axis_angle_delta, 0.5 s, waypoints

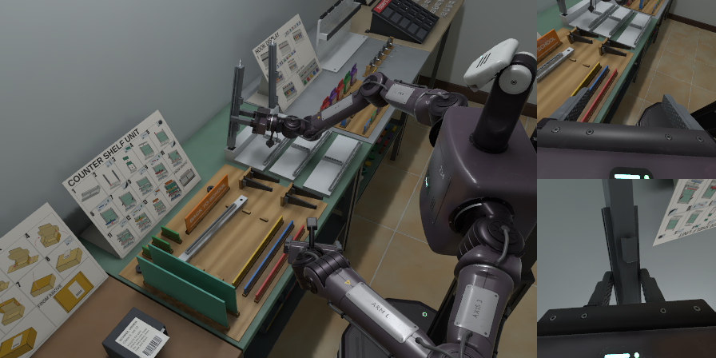R 721 -494 199, 99 -4 14, 3 100 6, 41. L 413 85 231, -3 -81 -58, -100 3 1, 110. Base. Camera 441 805 1137, 9 -72 -69, -99 -12 0

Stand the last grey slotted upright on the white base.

right position: -0.2 -0.1 -1.1; rotation: -0.81 0.58 -0.09 0.5; gripper: 0.1
left position: 0.0 0.0 0.0
